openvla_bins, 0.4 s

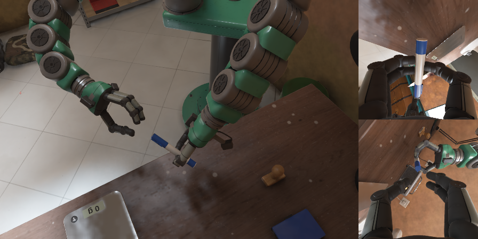R -117 12 643, 80 60 -7, 47 -69 -55, 32, tips 0 -25 145, 12 24 147, -12 24 147. L -3 97 663, -51 65 57, -27 51 -82, 11, tips 0 17 129, 12 -11 130, -12 -11 130. Camera 723, -7 -55 -83

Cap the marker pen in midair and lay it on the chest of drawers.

105 111 124 128 128 128 65 128 128 128 128 128 128 128 128 128 137 144 136 134 197 137 0 128 128 128 128 128 128 128 128 128
